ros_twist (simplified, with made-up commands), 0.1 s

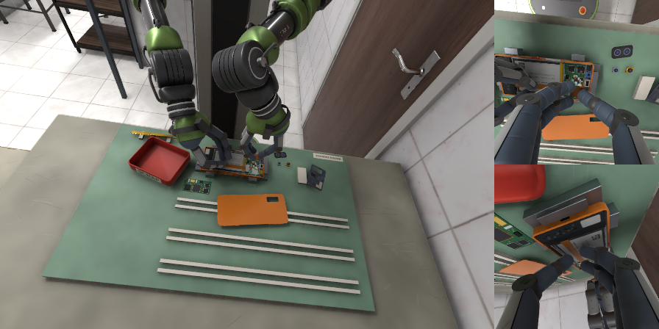R 444 37 892, 8 63 -77, -96 26 11, 8, tips 0 -13 145, 12 12 146, -12 12 147. L 435 124 922, 0 -2 -100, 3 100 -2, 4, tips 0 10 145, 12 -10 147, -12 -11 146. Base. Camera 797 59 1388, -57 7 -82, -6 99 13

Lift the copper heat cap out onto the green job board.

right_twist: {linear: {x: 0.000, y: 0.000, z: 0.000}, angular: {x: 0.00, y: 0.00, z: 0.00}}
right_gripper: {position: 0.012}
right_thumb: {thumb_x: 0.000, thumb_y: 0.000, thumb_z: 0.000}
right_index: {index_x: 0.000, index_y: 0.000, index_z: 0.000}
right_middle: {middle_x: 0.000, middle_y: 0.000, middle_z: 0.000}
left_twist: {linear: {x: 0.000, y: 0.000, z: 0.000}, angular: {x: 0.00, y: 0.00, z: 0.00}}
left_gripper: {position: 0.000}
left_thumb: {thumb_x: 0.000, thumb_y: 0.000, thumb_z: 0.000}
left_index: {index_x: 0.000, index_y: 0.000, index_z: 0.000}
left_middle: {middle_x: 0.000, middle_y: 0.000, middle_z: 0.000}
cmd_vel: {linear: {x: 0.000, y: 0.000}, angular: {z: 0.00}}
